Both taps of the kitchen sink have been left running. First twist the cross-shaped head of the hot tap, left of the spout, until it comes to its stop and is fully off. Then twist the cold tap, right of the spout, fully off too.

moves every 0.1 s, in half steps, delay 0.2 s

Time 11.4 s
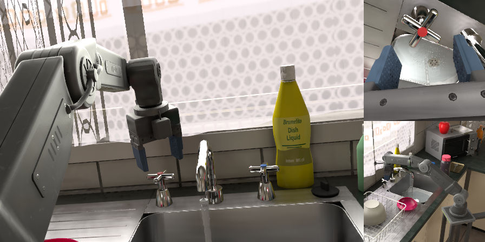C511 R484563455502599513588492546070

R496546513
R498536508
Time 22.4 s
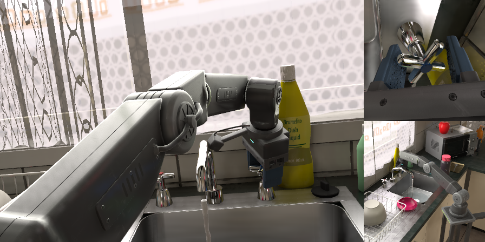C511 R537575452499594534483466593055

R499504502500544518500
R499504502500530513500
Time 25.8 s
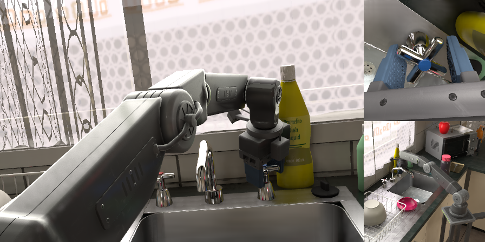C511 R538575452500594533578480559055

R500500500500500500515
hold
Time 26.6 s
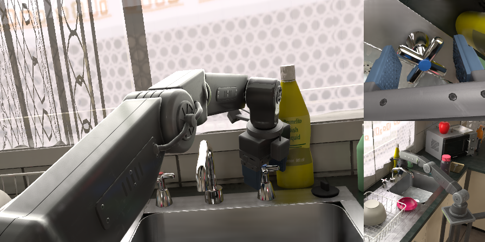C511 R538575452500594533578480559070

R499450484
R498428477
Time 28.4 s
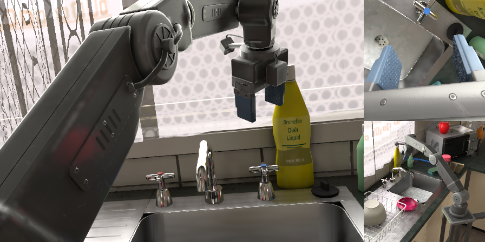C511 R536537439500594533578480559070

hold
hold
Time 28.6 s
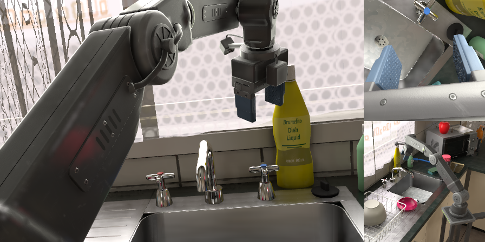C511 R536537439500594533578480559070

hold
hold
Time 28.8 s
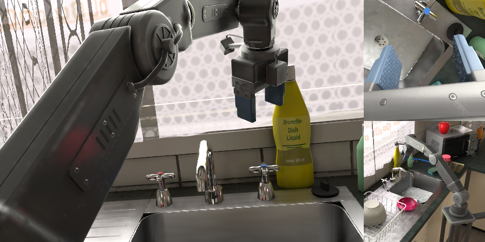C511 R536537439500594533578480559070

hold
hold
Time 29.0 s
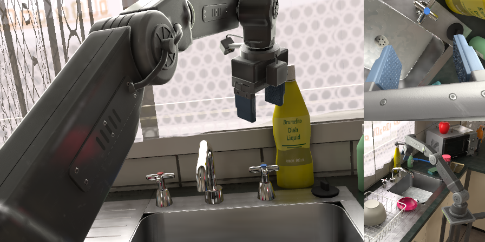C511 R536537439500594533578480559070

hold
hold
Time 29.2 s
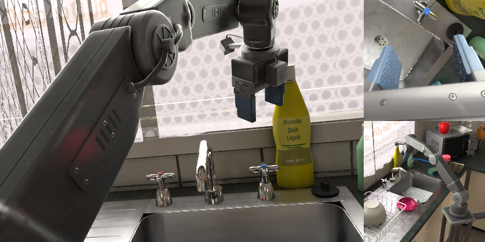C511 R536537439500594533578480559070

hold
hold
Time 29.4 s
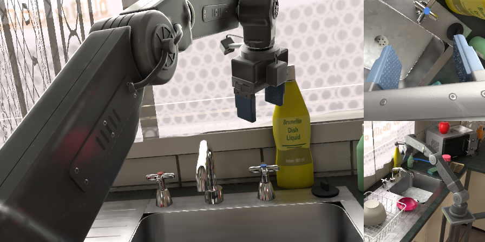C511 R536537439500594533578480559070

done
